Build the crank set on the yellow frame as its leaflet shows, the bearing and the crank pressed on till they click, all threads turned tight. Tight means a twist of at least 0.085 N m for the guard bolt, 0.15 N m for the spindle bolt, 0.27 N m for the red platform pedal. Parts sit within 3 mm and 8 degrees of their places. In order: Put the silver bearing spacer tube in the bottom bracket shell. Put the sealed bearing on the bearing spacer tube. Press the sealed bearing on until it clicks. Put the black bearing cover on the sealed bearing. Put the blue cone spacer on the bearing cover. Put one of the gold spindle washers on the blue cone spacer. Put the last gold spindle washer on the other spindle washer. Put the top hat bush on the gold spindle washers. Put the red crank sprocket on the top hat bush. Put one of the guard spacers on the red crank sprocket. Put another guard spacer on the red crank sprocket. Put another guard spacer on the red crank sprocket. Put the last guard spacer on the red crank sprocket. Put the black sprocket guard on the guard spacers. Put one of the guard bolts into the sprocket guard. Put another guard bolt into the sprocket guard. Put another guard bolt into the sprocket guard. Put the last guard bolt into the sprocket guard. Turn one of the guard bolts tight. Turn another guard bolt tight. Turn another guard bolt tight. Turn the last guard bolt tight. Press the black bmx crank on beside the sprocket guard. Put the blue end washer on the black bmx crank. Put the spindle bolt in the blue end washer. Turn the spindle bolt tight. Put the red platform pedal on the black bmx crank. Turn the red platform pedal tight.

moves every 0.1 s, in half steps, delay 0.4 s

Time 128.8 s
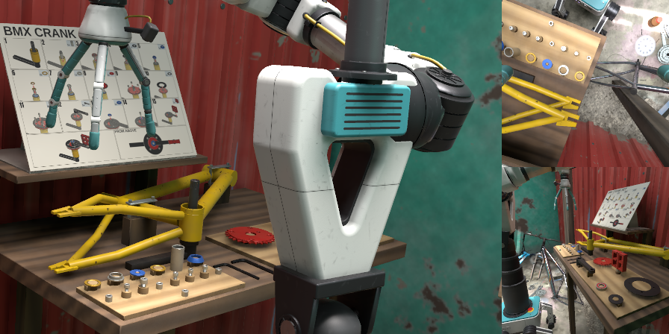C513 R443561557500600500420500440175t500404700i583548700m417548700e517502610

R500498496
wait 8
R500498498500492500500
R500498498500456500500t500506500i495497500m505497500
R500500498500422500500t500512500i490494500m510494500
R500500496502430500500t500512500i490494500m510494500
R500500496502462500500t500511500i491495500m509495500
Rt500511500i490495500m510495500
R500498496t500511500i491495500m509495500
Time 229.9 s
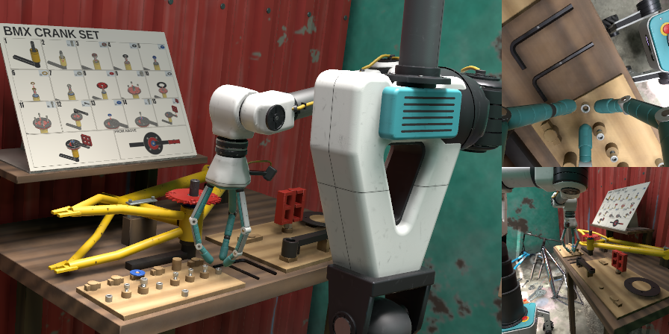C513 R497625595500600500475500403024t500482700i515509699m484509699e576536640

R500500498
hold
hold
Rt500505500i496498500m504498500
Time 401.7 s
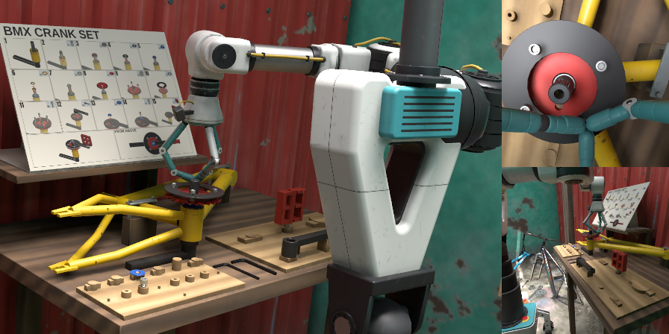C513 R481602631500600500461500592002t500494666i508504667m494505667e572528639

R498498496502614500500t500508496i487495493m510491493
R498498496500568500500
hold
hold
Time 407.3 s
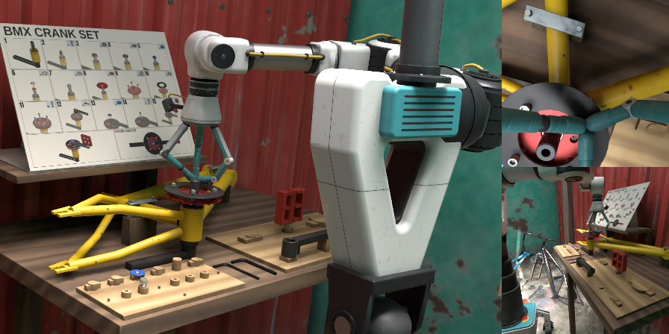C513 R480602631501600500584500554002t500494666i508503667m493505667e571527639

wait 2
Rt500504498i493497497m506495497
R498500496500490500500t500501500i499500500m501500500
R498500496500450500500t500499500i501500500m499500500e500498500
R500500498500402500500t500498500i502501500m498501500
R500498498500372502500t500497500i502501500m497501500
R502496498500362502500t500496500i503501500m497502500e504508502
R502496498500360500500i502501500
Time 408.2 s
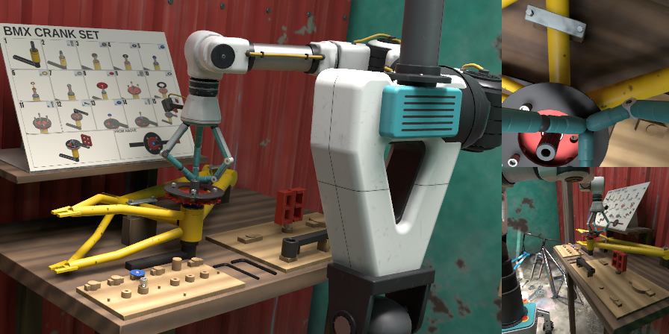C513 R480602631500600500582500558002t500494666i508504667m493505667e571527639

R500496498500360500500i501501500
R500498498500358500500t500499501e504510502
R500500498500358500500t500499501
R500500498500358500500t500499501e500502500
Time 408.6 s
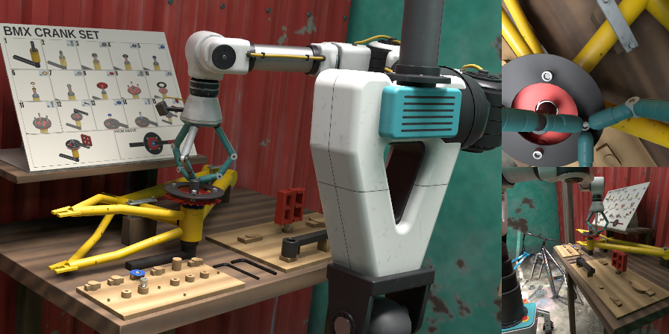C513 R480602631500600500518500598010t500490666i511505667m490506667e572527639

R500500498500360500500t500499501
R498498498502360500500i500501500m500499500
R500498498502368500500
R500498498500408500500
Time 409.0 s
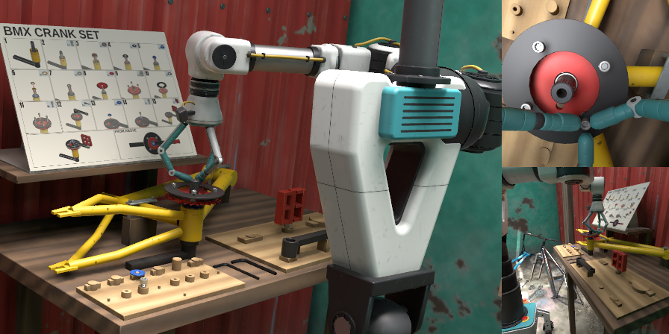C513 R480602631500600500427500568011t500488667i511506667m489507667e572529639

R500498496500454500500
hold
hold
hold
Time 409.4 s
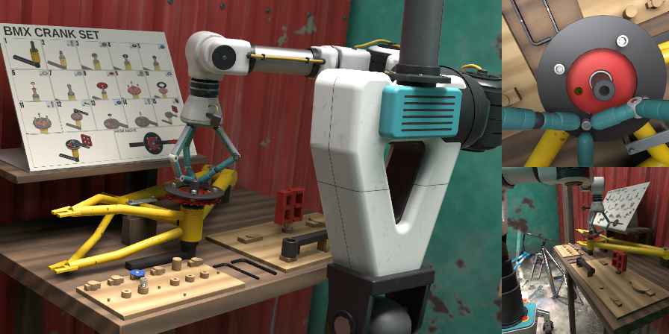C513 R480602631500600500400500502012t500488667i511506667m489506667e572530639

R500498498500502500500t500503500i498499500m502499500
Rt500505500i496497500m504498500
R500498498500504500500t500505500m504498500
R500498498500512500500t500501500i501500500m504498500
R500498498500552500500t500502498i497499498m503499498e500492500
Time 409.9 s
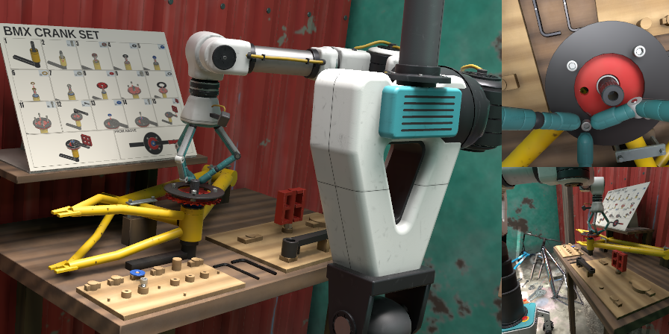C513 R480602631500600500400500491011t500488667i511506667m490506667e572530639

R500498496500596500500t500504497i494497496m504498497
R500498496500628500500i494497497m504497497
R500498496500638500500e500496500
R500498498500640500500t500503499i494498497m505496497
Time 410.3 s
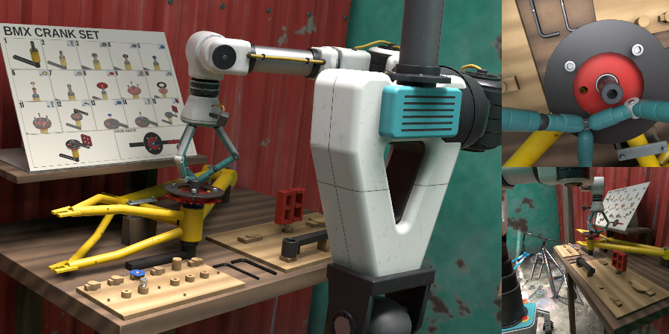C513 R480602632500600500400500502005t500492667i509505667m493504667e572530639

R500498496500640500500i493497497
R500498496500642500500t500504498i493497496m506495496e502496500
R500500496500642500500
R500500496500640500500t500506497i491496495m508494495
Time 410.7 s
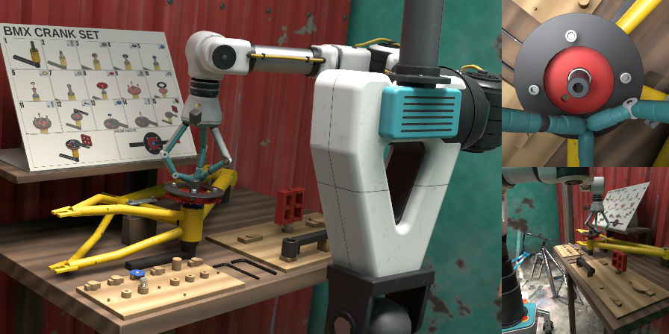C513 R480602631500600500434500575002t500494666i508504667m494505667e572529639

R500500496500640500500e502494500
R500498498500640500500t500507496i490495494m509493494
R500498496500634500500i489495493m510493493
R500498498500592500500
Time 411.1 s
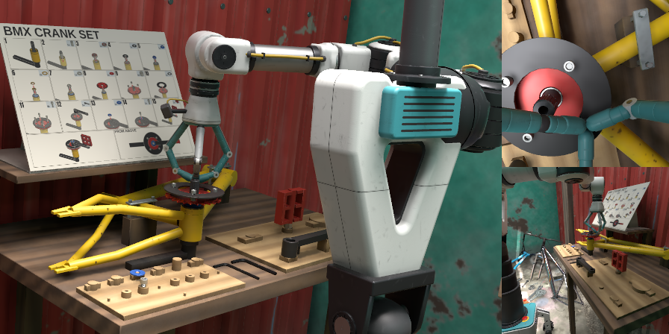C513 R480602631500600500516500599002t500494666i508504667m493505667e572528639

R500498498500546500500t500508496i488494493m511492493
hold
hold
hold
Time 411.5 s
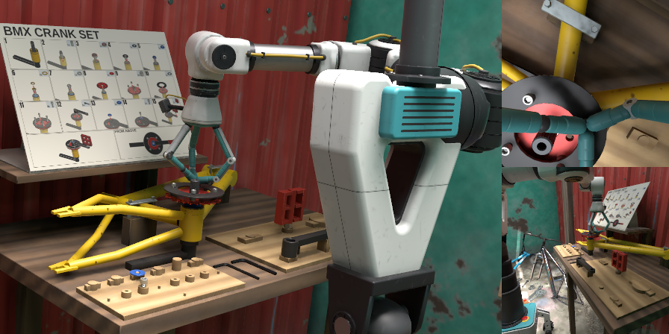C513 R480602631500600500581500558002t500494666i508504667m493505667e572527639

R498498498502498500500t500506497i491496495m508494495
R498498498502488500500t500502499i497499499m503498499
R500498498500448500500t500499500i501500500m499500500e500498500
R500498496500402500500t500498500i501501500m499501500
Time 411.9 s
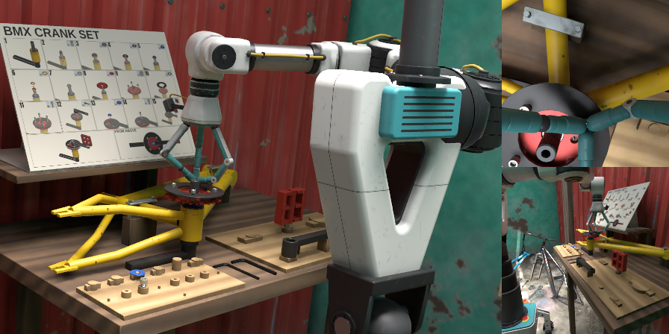C513 R480602631500600500585500553002t500494666i508504667m493505667e572527639

R500496498500372500500t500497500i502501500m498501500
R500496498500362500500t500497500i503502500m498502500e498504500
R500496498500360500500i502501500m498501500
R500496496500358500500t500498501i501501500m498501500
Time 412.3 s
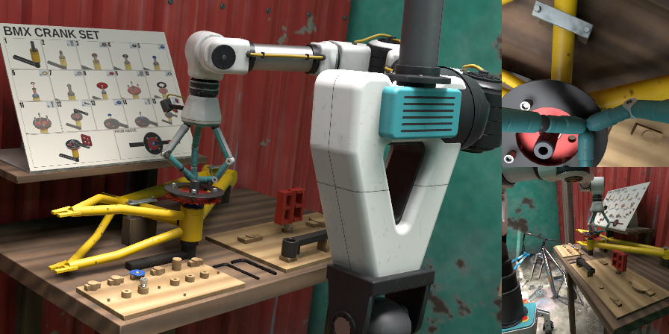C513 R480602631500600500566500575004t500493666i508504667m493505667e572527639

R500498496502358500500t500498501
R500502498502358500500t500498501e498506500
R500502498500358498500
R500498498500358498500t500499501
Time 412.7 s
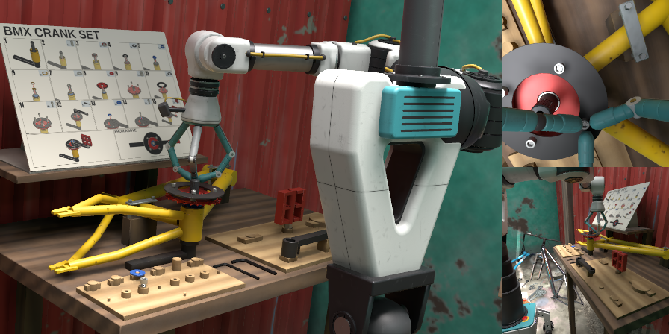C513 R480602631500600500485500599010t500490666i511506667m490506667e572528639

R500498498500358498500
R500498498500366500500e504506502
R500498496500408500500
hold
